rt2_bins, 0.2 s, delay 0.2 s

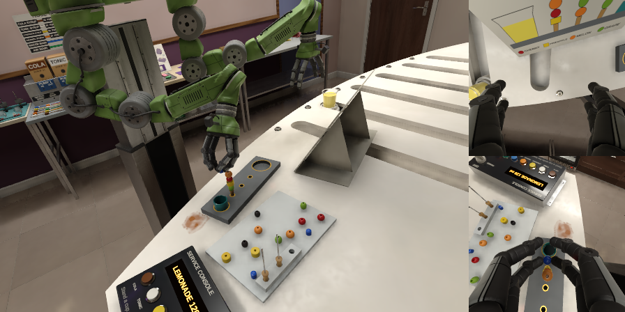R 416 -140 165, 7 -54 -84, -99 -13 0, 9, tips 19 -13 146, 18 12 146, -18 14 147, -18 -14 147. L 448 443 241, 0 0 -100, -28 -96 0, 126, tips 18 74 147, 18 -74 147, -18 -74 147, -18 74 147. Base. Camera 881 -604 595, -55 65 -52, 80 58 -14

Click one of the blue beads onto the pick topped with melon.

0 127 140 126 127 128 133 236 128 128 128 128 128 128 128 127 128 128 128 128 128 128 128 128 128 128 0 128 128 128 128 128 128 128 128 128 128 128 128 128 128 128
